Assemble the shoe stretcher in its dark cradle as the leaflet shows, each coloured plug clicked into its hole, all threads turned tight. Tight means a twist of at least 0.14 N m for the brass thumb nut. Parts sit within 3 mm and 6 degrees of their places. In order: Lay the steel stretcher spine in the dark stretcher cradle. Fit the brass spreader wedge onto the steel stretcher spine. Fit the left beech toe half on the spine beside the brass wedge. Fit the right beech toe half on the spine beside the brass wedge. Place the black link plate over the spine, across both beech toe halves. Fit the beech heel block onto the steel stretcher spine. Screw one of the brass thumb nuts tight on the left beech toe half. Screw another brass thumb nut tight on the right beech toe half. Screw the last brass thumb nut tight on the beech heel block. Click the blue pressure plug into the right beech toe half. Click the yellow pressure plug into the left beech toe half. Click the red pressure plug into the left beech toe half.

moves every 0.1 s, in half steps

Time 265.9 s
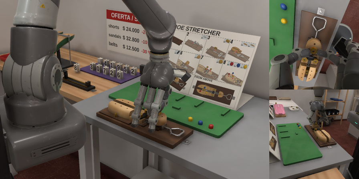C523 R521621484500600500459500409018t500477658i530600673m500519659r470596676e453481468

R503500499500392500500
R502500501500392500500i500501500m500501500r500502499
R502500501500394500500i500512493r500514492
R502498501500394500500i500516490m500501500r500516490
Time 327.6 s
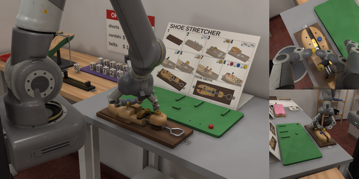C523 R496621500480582553594502533008t500483658i530600674m500514661r470600674e465478447

Rt500503499i500502499r500502499
R500500500498500499500
R500500500497500498500
R499498502496500495500
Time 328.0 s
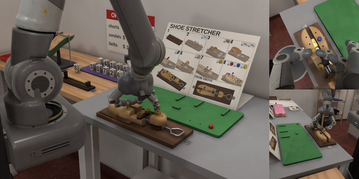C523 R497621500481583552594502533008t500483658i530601673m500514661r470601673e464478447

R500498500494500494500
R498500499493500496500
R498500499493500496500
R499500502496500495500
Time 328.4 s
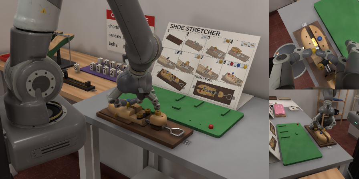C523 R497621500484586548595499533008t500483658i530602673m500514660r470601673e461477446

R499500502496498495500
R500500500493500496500
R500500500493500496500
R498498499496500495500
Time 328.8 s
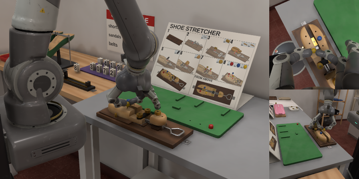C523 R496621500487588545594498533008t500482658i530602673m500514660r470601673e458477446

R498498499494500494500
R500500500493500496500
R500500500493500496500
R499500502496500495500
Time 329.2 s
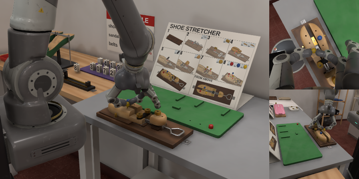C523 R497621500490591541594496533008t500482658i530602673m500514661r470601673e456476445

R497500501496500495500
R500500500495500497500
R503500499495500497500
R500500500
